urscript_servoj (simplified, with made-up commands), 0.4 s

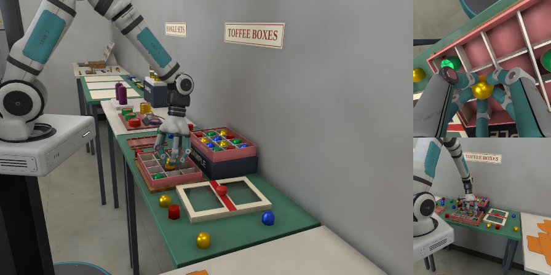R joints -25 23 119 -17 52 0, 452 121 52, -9 -29 -95, 79 57 -25, 28, tips 0 -22 146, 22 -7 146, 13 18 146, -13 18 146, -21 -7 145. Torso joints 605. Base. Camera 631 -782 473, -6 94 -34, 100 8 3
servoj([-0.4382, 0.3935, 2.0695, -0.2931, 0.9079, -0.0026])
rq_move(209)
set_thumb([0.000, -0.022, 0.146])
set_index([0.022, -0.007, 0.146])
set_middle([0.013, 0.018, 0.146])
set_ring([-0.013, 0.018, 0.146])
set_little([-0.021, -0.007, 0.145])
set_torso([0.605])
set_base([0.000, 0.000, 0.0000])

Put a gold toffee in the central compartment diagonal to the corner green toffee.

servoj([-0.4378, 0.4051, 2.0709, -0.2954, 0.8953, 0.0013])
rq_move(210)
set_thumb([0.000, -0.023, 0.146])
set_index([0.023, -0.007, 0.146])
set_middle([0.013, 0.019, 0.146])
set_ring([-0.013, 0.019, 0.146])
set_little([-0.022, -0.007, 0.145])
set_base([0.000, 0.000, -0.0002])
